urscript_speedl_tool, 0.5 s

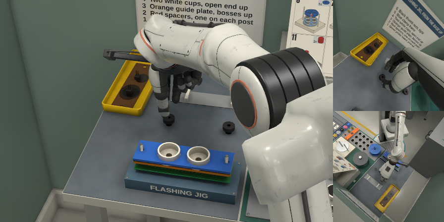R -20 827 1038, -1 100 -1, 22 1 98, 38, tips 21 37 176, 34 96 178, 9 96 178, -14 57 94, -30 56 84. Base. Camera 892, -2 63 77, 100 3 0

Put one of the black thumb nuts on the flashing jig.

speedl(in_tool([0.002, 0.002, 0.002, 0.01, -0.02, 0.00]), a=5)
rq_move(179)
set_thumb([0.000, 0.000, 0.000])
set_index([0.000, 0.000, 0.000])
set_middle([0.000, 0.000, 0.000])
set_ring([0.000, 0.000, 0.000])
set_little([0.000, 0.000, 0.000])
set_base([0.000, 0.000, 0.000])
